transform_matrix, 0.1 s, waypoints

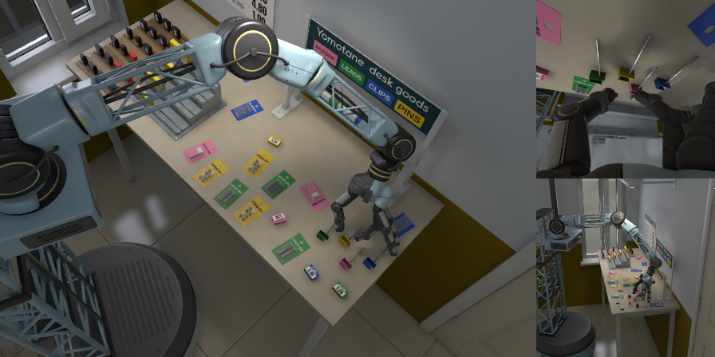R 761 -243 911, -46 -36 -81, 64 -77 -2, 33, tips 0 -29 176, 30 125 156, 0 27 178, -30 124 157. Base. Camera 303 -620 2087, 23 45 -86, 92 -39 4
matrix: 0.617 0.636 -0.464 0.761 0.522 -0.772 -0.364 -0.243 -0.589 -0.017 -0.808 0.911; gripper: 0.033; thumb: 0.000 -0.029 0.176; index: 0.030 0.125 0.156; middle: 0.000 0.027 0.178; ring: -0.030 0.124 0.157
base: 0.000 0.000 0.000

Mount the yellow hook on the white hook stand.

matrix: 0.624 0.628 -0.464 0.763 0.506 -0.778 -0.372 -0.241 -0.595 -0.003 -0.804 0.907; index: 0.030 0.124 0.157; ring: -0.030 0.125 0.157
